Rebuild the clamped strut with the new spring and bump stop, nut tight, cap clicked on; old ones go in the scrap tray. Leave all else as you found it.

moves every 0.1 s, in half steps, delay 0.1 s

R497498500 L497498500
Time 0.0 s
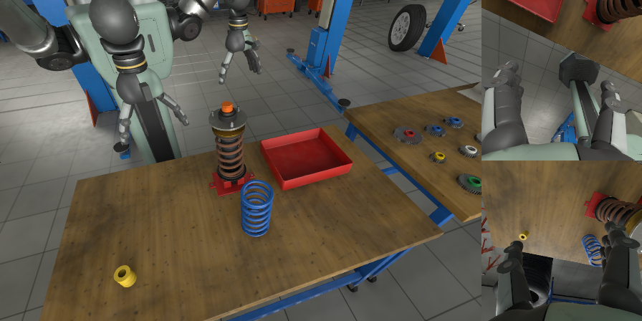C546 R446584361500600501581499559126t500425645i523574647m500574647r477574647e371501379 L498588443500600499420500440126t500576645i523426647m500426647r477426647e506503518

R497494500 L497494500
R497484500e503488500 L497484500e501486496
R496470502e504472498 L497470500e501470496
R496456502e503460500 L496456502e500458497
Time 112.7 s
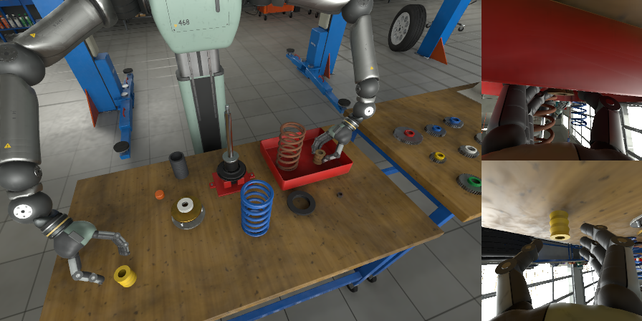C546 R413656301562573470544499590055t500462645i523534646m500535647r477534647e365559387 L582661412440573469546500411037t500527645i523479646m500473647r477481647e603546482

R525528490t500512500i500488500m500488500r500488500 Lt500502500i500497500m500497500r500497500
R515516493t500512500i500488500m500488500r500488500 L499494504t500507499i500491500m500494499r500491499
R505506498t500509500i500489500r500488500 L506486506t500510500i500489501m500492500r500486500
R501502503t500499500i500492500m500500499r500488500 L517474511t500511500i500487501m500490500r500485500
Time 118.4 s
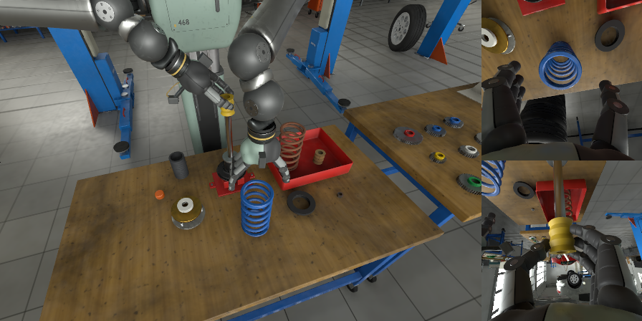C546 R489582387564573523467500594033t500475645i523521646m500525647r477518646e368521381 L511613341500600500600500501126t500573645i523429647m500429647r477429646e534518410

L502498505
hold
hold
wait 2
R503514503
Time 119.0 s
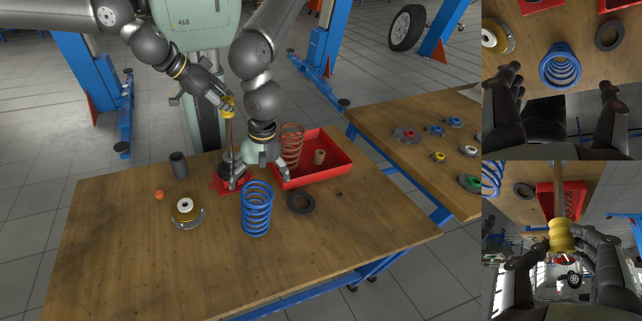C546 R489583387564573523467500594033t500474645i523521646m500525647r477518646e368522381 L511613342500600500600500501126t500573645i523429647m500429647r477429646e534517410

R504534501
R503562503e507528492
R501584503e509538493
R503596503e513548492
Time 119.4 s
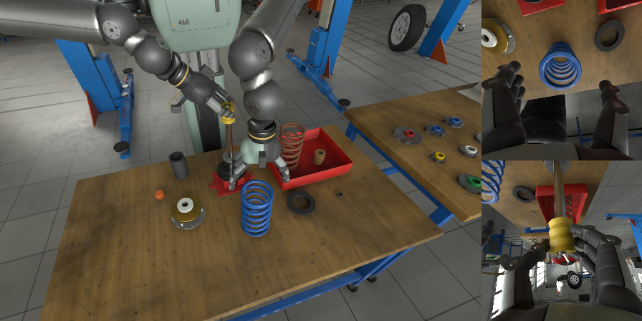C546 R489590387564573523467500594033t500474645i523521646m500525647r477518646e369525380 L511613342500600500600500501126t500573645i523429647m500429647r477429646e534517410

R502602505e515554493
R501598504e514552497
R501596504e516552497
R502574505e513540498
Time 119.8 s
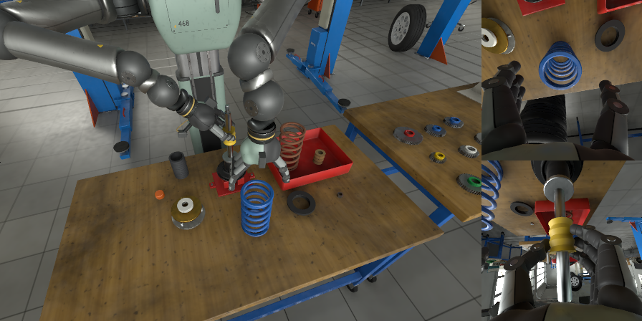C546 R489614387564573523467499594033t500474645i523521646m500525647r477518646e373538379 L511613341500600500600500501126t500573645i523429647m500429647r477429646e534517410

R502556505e513534498
R501532503e509518499
R501522504
R502510505
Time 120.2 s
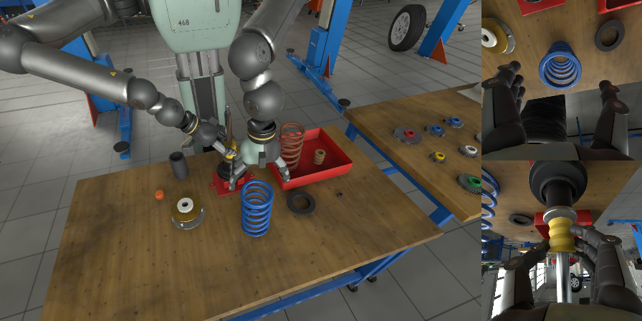C546 R489625387564573523467499594033t500474645i523521646m500525647r477518646e374542379 L511613341500600500600500501126t500573645i523429647m500429647r477429646e534518410

hold
Ri500493498r500500501
hold
Rt500508497i500495498m500493498
R501500503500498500500t500503499i500498499m500497499r500500499
Rt500499500i500501500m500501500
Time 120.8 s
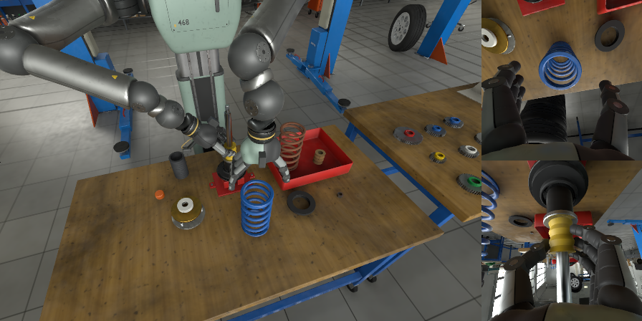C546 R489626387564573523467500594034t500474645i523521646m500525647r477518647e374543379 L511613342500600500600500501126t500573645i523429647m500429647r477429646e534518410

Rr500501499
R499498502i500501500m500501500r500502500
R494488500t500499500i500502500m500501500r500502500
R482474496t500497500i500504500m500503500r500504500
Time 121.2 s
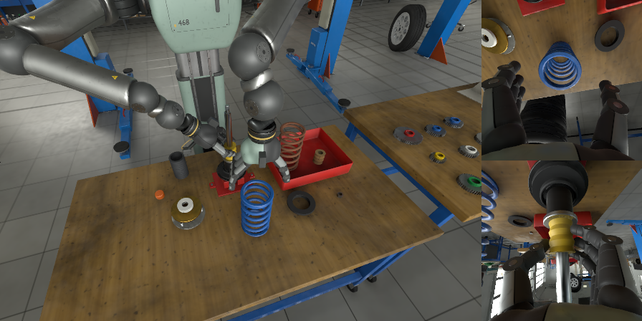C546 R489626387564573523467500594037t500472645i523523646m500527647r477520646e374542379 L511613342500600500600500501126t500573645i523429647m500429647r477429646e534518410

R464454489t500493500i500508501m500506500r500509501
R442438484t500491500i500510501m500509500r500513501
R421438482500494500500t500489500i500512501m500510500r500515501
R404450483500488500500t500489500i500512500m500511500r500514500
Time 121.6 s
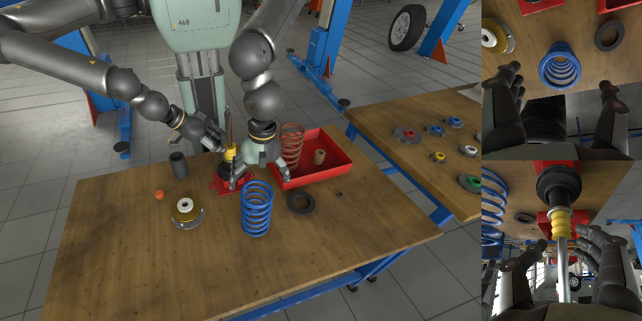C546 R477615383564573524465500594053t500464645i523533647m500535647r477532647e361535384 L511613342500600500600500501126t500573645i523429647m500429647r477429646e534518410

R391480491500482500500t500488500i500512500m500511500r500513500e432474542
R382512498500476500500t500488500i500512500m500511500r500512500e443482541
R382536504502474501500t500488500i500512500m500511500r500512500
R387550508502474501500t500492500m500507500
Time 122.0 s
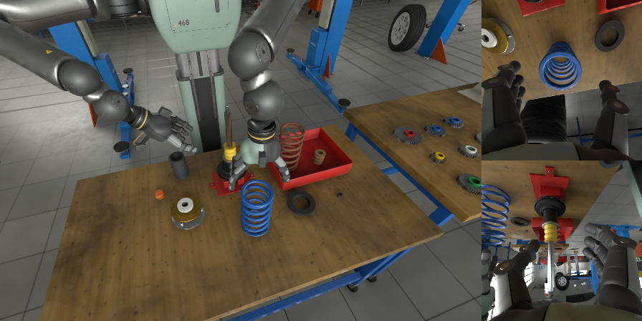C546 R455614382560573532453501588076t500453645i523545647m500546647r477545647e350532392 L511613342500600500600500501126t500573645i523429647m500429647r477429646e534518410

R390558511500474500500
R393562513500474500500
R417564519500480500500
R444564525499484502500
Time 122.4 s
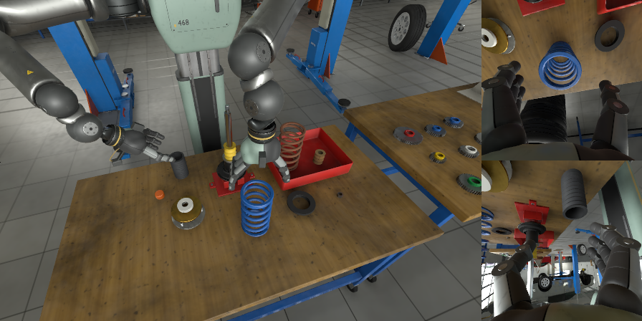C546 R431627384554573543438500578087t500447645i523551647m500551647r477551647e344533397 L511613342500600500600500501126t500573645i523429647m500429647r477429646e534518410

R480550525499490502500
R504532518
R509514512
hold
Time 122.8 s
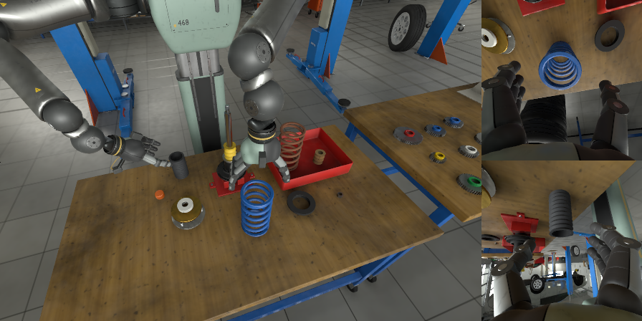C546 R428637389551573546433500574087t500447645i523551647m500551647r477552647e345537397 L511613341500600500600500501126t500573645i523429647m500429647r477429646e534518410

hold
hold
R509504505t500504500i500497500m500498500r500498500
R515514512t500508500i500494500m500494500r500494500
R524530521t500511500i500491500m500491500r500491500e522510480
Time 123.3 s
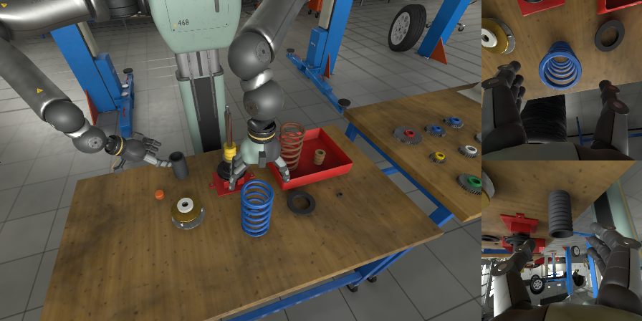C546 R428638389551573546433500574086t500447645i523551647m500551647r477551647e345537397 L511613342500600500600500501126t500573645i523429647m500429647r477429646e534518410

R530542528t500510500i500489500m500489500r500489500e528518476
R532544529i500489500m500489500r500489500e526526482
R530540530t500505500i500488500m500489500r500489500
R522528523t500505500i500488500m500489500r500489500
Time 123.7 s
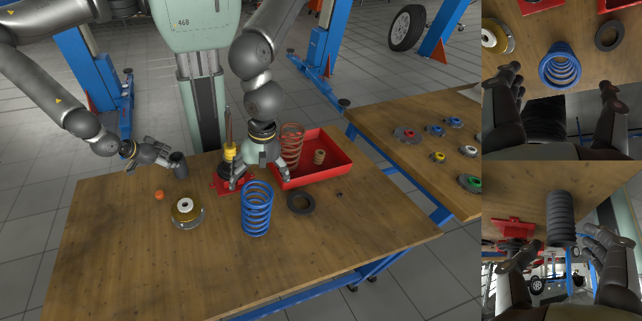C546 R435647395551573546433500574062t500458645i523538647m500538647r477538647e351542393 L511613342500600500600500501126t500573645i523429647m500429647r477429646e534518410

R514518514t500507500i500488500m500488500r500488500
R506508506t500509500i500488500m500488500r500488500
Rt500501499i500496499m500498499
Rt500505499i500500499m500497499r500501499
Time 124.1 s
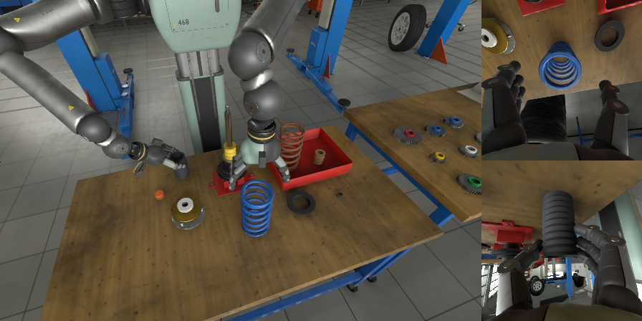C546 R437650397551573546433500574051t500461646i523526647m500530648r477526647e352544392 L511613342500600500600500501126t500573645i523429647m500429647r477429646e534518410

R501500503t500510498i500499499m500496498r500501499
Rt500514498i500497499m500494499r500499499
Rt500512498i500496499m500493498r500497499
Rt500512498i500494499m500491498r500495499
R501498503
R501488503
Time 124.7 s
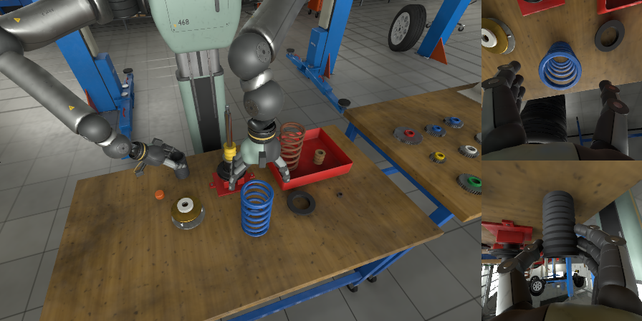C546 R437651397551573546433500575051t500463645i523527647m500531647r477526647e352544392 L511613342500600500600500501126t500573645i523429647m500429647r477429646e534518410

R501472503
R504442501
R504414501500504500500
R510390501500508500500
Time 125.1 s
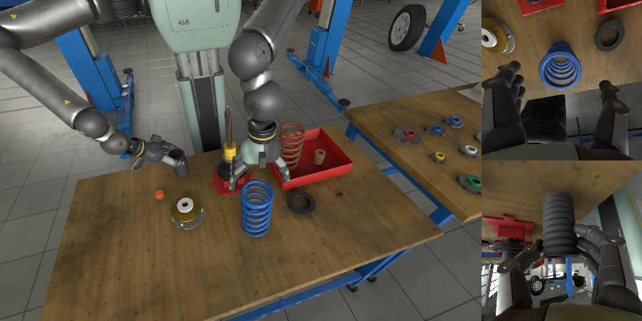C546 R437642397551573545434500575050t500463645i523527647m500531647r477526647e347540395 L511613341500600500600500501126t500573645i523429647m500429647r477429646e534517410

R517372500500510500500
R526370499500512500500
R533370497502512501500e484458515
R542374496502512501500e494462504
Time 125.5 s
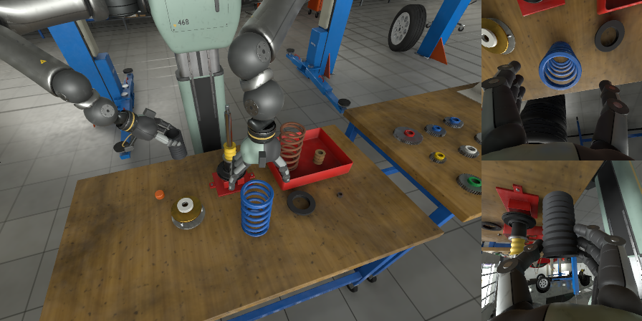C546 R441615396555573540440500580050t500463645i523527647m500531647r477526647e340531401 L511613342500600500600500501126t500573645i523429647m500429647r477429646e534518410

R551376493500514500500e501466498
R558378491501516498500e513464492
R565380491501516498500
R571388491500514500500
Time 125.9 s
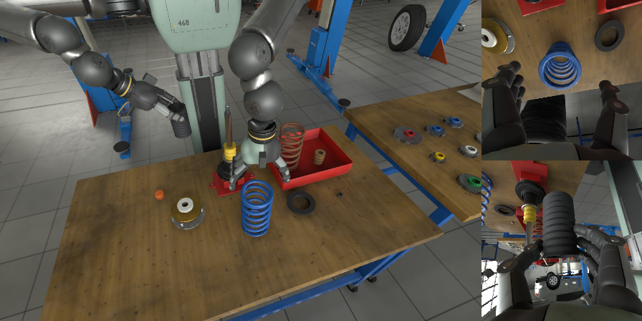C546 R451592394558573535448500586050t500463645i523527647m500531647r477526647e341525401 L511613342500600500600500501126t500573645i523429647m500429647r477429646e534518410

R581390489500514500500
R586398486500514500500
R590402486501514498500e564450459
R589414487501512498500
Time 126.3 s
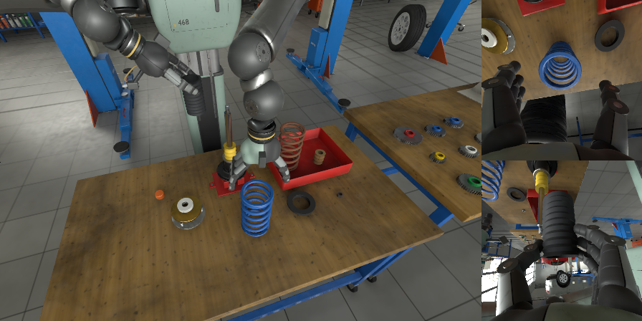C546 R467569391561574529458500591050t500463645i523527647m500531647r477526647e350516393 L511613342500600500600500501126t500573645i523429647m500429647r477429646e534518410

R585430488500512500500
R574466490500510500500
R553512494
R531564496499504497500
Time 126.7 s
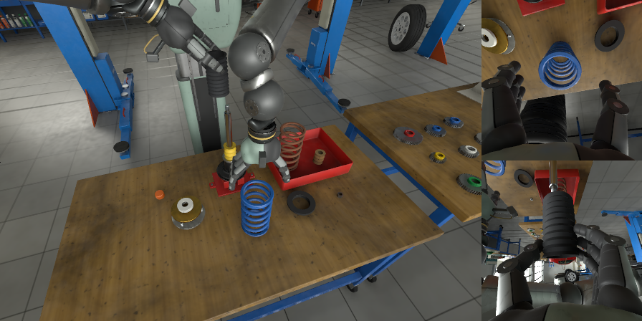C546 R486555388564573524466500594050t500463645i523527647m500531647r477526647e366507384 L511613342500600500600500501126t500573645i523429647m500429647r477429646e534518410

R511600500e510542484
R499622502
R499630504
R501622504
